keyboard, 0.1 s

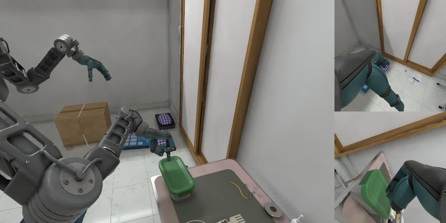R -6 466 485, 32 77 -55, 93 -13 34, 0, tips 22 44 81, 17 48 125, 6 43 75, -10 40 66. L -365 264 880, 35 85 -40, -53 -17 -83, 96, tips 15 12 123, 21 -106 124, 4 -106 125, -13 -107 122. Base. Camera 572, -1 47 88, 100 2 0

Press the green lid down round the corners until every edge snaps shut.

R> a3 f7 w2
